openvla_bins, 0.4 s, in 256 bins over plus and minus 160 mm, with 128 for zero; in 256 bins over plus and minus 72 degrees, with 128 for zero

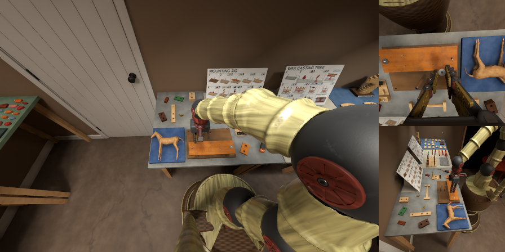R 52 76 746, 1 52 85, -100 4 -1, 19. Base. Head 0 58. Camera 802, 0 -52 -85

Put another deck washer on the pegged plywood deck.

104 149 142 128 128 128 26 128 128 128 128 128
